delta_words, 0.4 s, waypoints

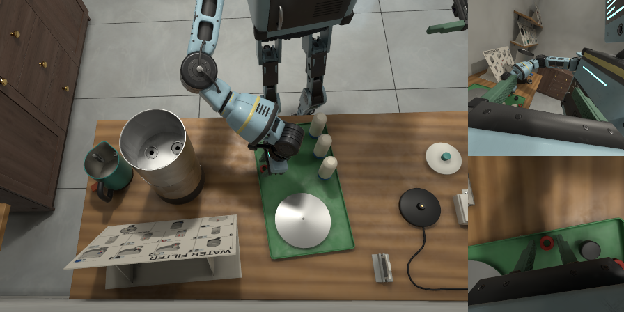R 31 1120 396, -33 94 -5, -14 0 99, 41. L 408 678 627, -99 9 -11, -12 -12 99, 110. Base. Camera 1148, -6 93 36, 100 6 0

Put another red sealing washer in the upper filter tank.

R left 2 down 6 L right 0 B500500500
